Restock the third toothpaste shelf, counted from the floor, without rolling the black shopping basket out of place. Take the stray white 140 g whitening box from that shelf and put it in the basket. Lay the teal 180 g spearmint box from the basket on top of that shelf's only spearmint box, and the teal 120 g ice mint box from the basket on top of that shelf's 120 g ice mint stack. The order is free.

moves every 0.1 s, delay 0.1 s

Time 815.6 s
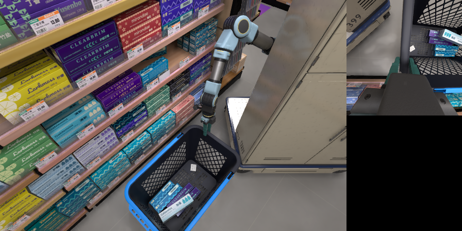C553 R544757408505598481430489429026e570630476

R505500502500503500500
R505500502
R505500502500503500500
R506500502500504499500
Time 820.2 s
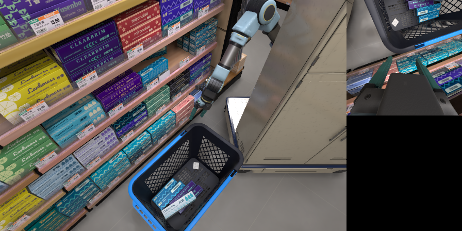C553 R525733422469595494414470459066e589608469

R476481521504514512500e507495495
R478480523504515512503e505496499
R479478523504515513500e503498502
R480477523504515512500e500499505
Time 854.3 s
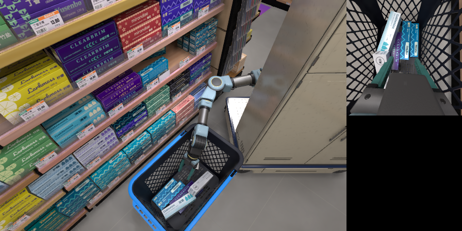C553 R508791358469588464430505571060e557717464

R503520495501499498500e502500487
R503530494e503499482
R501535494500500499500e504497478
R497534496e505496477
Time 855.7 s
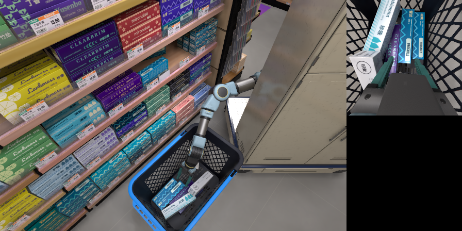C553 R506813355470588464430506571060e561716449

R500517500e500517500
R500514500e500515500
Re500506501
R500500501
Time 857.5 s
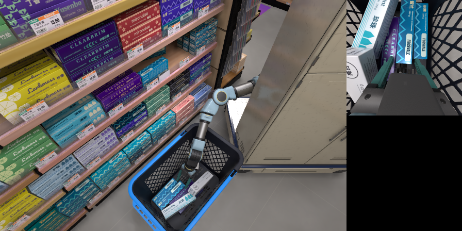C553 R505822355470588464430506571060e561724449

hold
hold
R502501501
R502496501e499495500
R501491501e500490500
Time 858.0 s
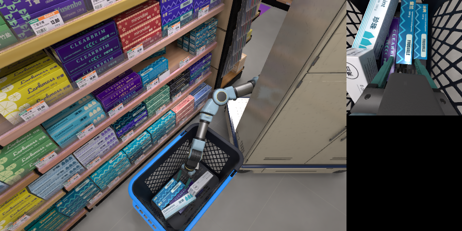C553 R506822355470588464430506571060e561725449

R499489500e500490500
Re500496499
hold
hold
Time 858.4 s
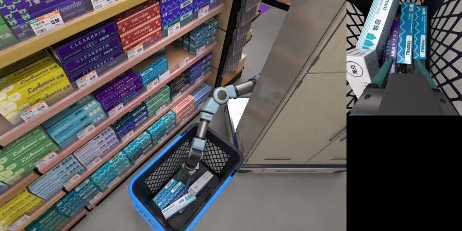C553 R506819355470588464430506571060e561722449

R500498500500500501496
hold
R500499500500500500500
hold
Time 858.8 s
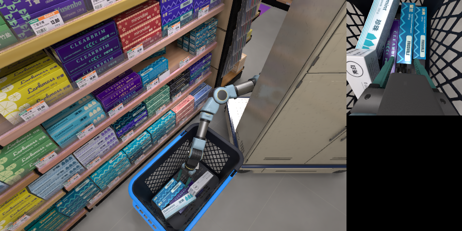C553 R506819355469588464430505571056e561721449

hold
hold
R500501500
R500505500e499508501
R500508500e500511502
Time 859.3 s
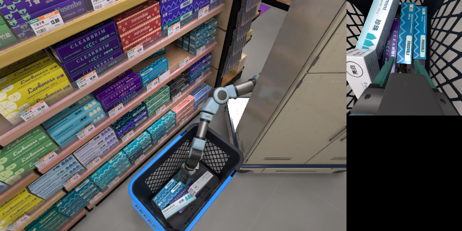C553 R506819355470588464430505571056e561721449

hold
R500499500
hold
hold
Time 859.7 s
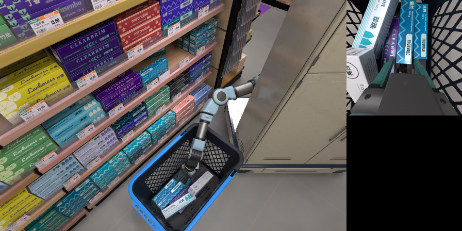C553 R506821355470588464430505571056e561724449

R500499500500500500488
hold
hold
hold
hold
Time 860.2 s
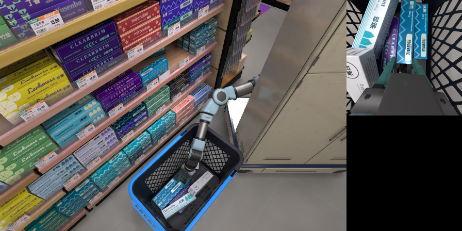C553 R506821355470588464430505571046e561724449

R500499500500500500497
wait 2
R501498501
R502496502501500499500
R503493503
R503493502e500490499
hold
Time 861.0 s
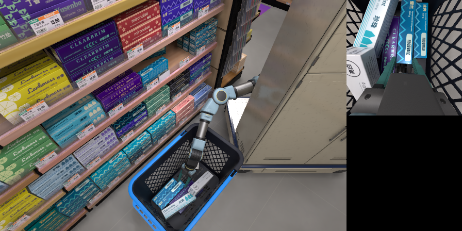C553 R506820356471589465430505571046e561723450

R501498500
hold
hold
R502498501500500499500
R508495506502499497500e500490502
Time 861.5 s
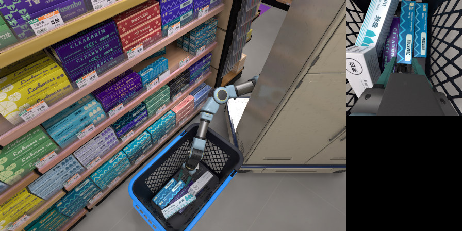C553 R507820356471589465430505571046e561721449

R517490514505499495500e501476503
R525486523507499493500e501467505
R528486529508499491500e502465507
R526487529508499491500e503469507
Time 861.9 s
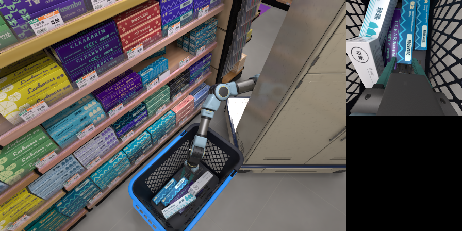C553 R513817362477593471430505571046e561713450

R518491521505500494500e503477504
R508496510e501491502
R502498503501500499500
hold
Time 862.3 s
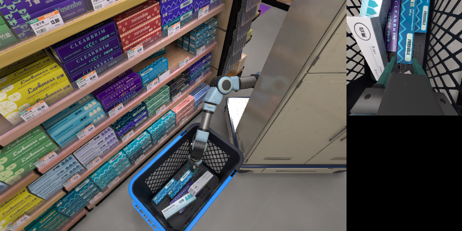C553 R520813371485596478430506571046e562703453

hold
hold
R500502503501499499500
R501509509503496498500
R502517516506493495500e497515501
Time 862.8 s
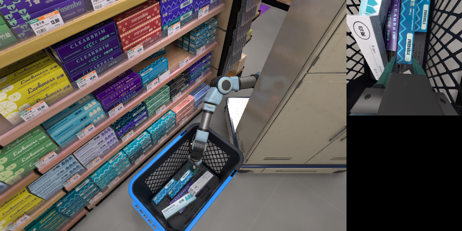C553 R520814371486597479429505571046e562704453

R503519518506492494500e497516500
R503514513505494495500e499511499
R502507507
hold
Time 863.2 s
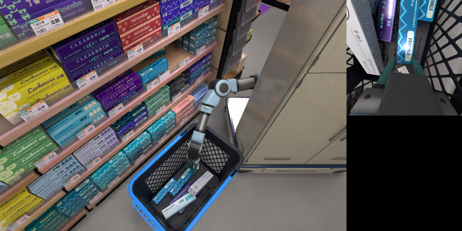C553 R521821378495599485423505563046e560710453

hold
R500499500500499500500
R500499500500499500512
hold
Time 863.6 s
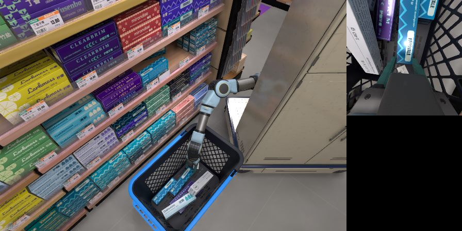C553 R521822378495599486422505563046e560710453

hold
hold
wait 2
R499499499
R493501494497501504500
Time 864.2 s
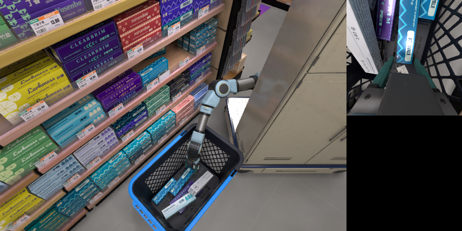C553 R521822378495599486422505563058e560710453

R482502483493501510500e500505499
R475501474490500514500e499510496
R476499470489499513500e500511496
R483497476491499510500e501506497
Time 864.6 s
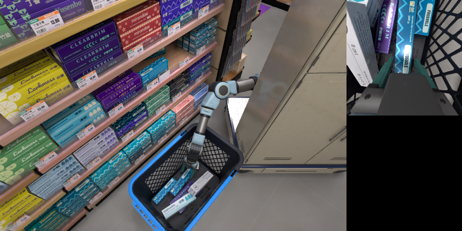C553 R514823370482595476422501562058e560713452

R492498488
hold
hold
hold
R500499500499500501485
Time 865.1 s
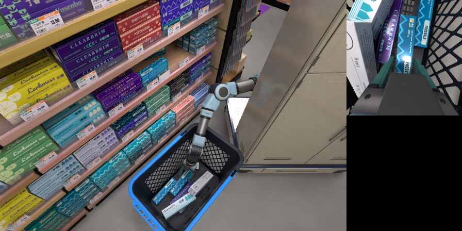C553 R511822365476592470421500562058e561715451

hold
R500499501500500500500
hold
R500499500
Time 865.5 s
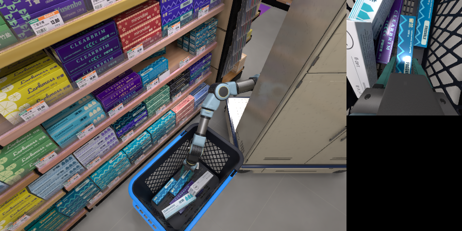C553 R511822365476592469421500562046e561714451

R500499500500500500496
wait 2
R500498500
R500494500e500495500
R500489500e500490500
R500488500e500489500
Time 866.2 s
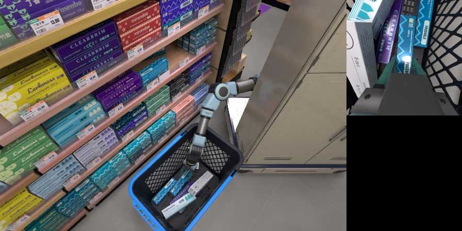C553 R511822365476592469421500562045e561714451

R500493500
hold
hold
hold
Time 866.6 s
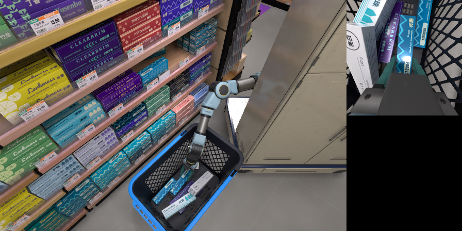C553 R511819365476592469421500562045e561711451

hold
R499498496500501500500e500504499
R497497488499504501500e499513497
R494496482499507501500e500521496
R491496484499508501500
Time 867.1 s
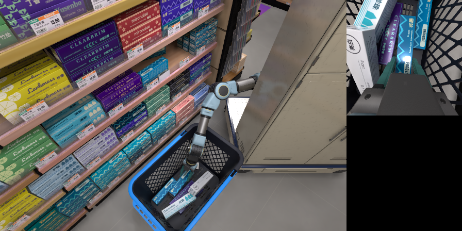C553 R510819363475592470423500564045e561713450

R492497490499506501500e500517498
R495497496499503501500
hold
hold
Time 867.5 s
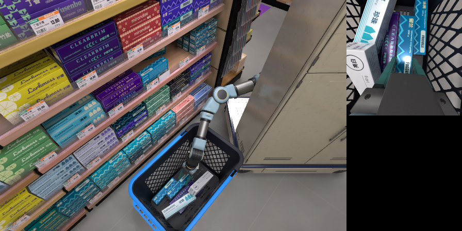C553 R508818358472592472429500570045e561721449

hold
hold
R501498504
R502497511e498489509
R503497518e497482511
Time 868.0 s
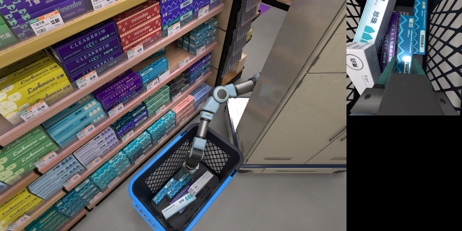C553 R508818359472591471429500570045e561720449

R502497516e498484510
hold
hold
R500499501
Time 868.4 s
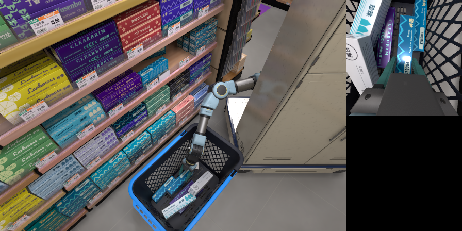C553 R508817364472591471429500570045e560715453

hold
hold
R504489497e500495502
R507478494e499493505
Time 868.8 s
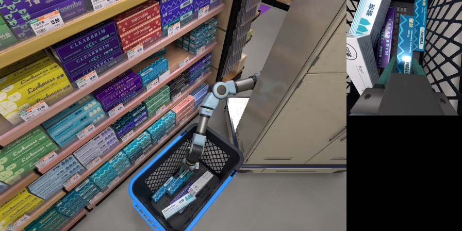C553 R508817364472591471429500570045e560715453

R508462495e497490514
R507452501e498478518
R506444504e500468517
R507443505e503463515
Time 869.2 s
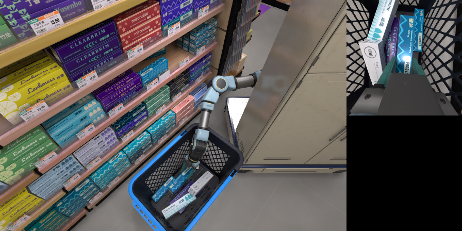C553 R512801364471591471429500570045e559709458

R507443506e504465515
R506443506
R506444506
R506444506e508469512
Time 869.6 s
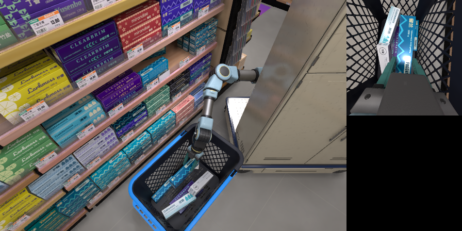C553 R514777366472591471429500571045e560694465

R507443505e509471512
R507444506
R506443505
R506443506
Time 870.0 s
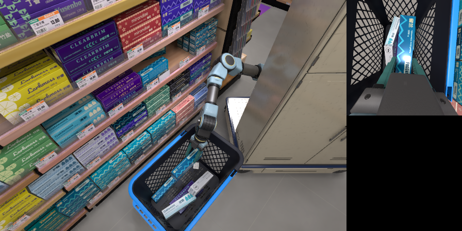C553 R517753369472592471429500570045e564681470

R505444510501500502500
R504446514502500503500
R501451525506501506500
R498459537510501509500e520470514
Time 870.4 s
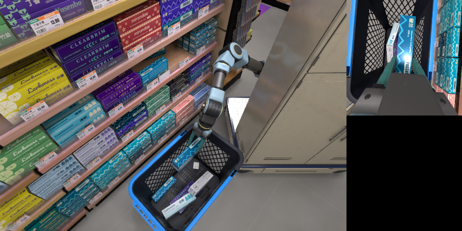C553 R519730374469591474429496571045e571667473

R495470543512500511500
R492479547514501512500
R492481548515501513500
R493481546514501513500e522476513
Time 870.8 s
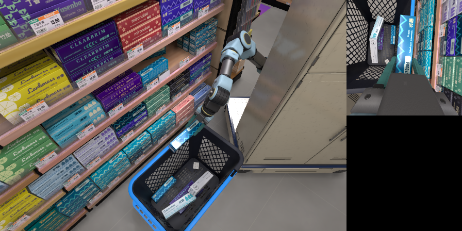C553 R516719392453588491433471568045e580655480

R494479546514501513500e522478513
R495476545515501513500
R496473544515500513500
R496471543514500513500
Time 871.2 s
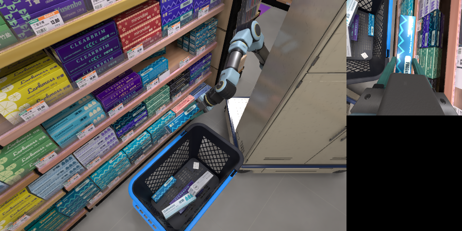C553 R513709412436577509442445560045e590644485

R497469542514501512500e529480507
R499466540515501512500e529481505
R500464539515501513500e532480503
R501463538514501514500e534480501
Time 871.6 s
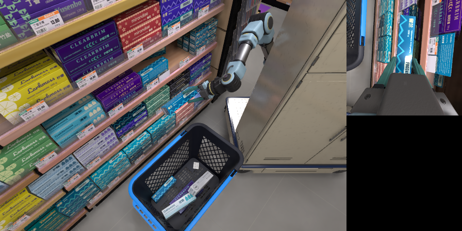C553 R511696430424560524455424546045e602635488

R503462536514501513500e535482500
R505460535515501513500
R506459533515501513500
R507458531514501513500
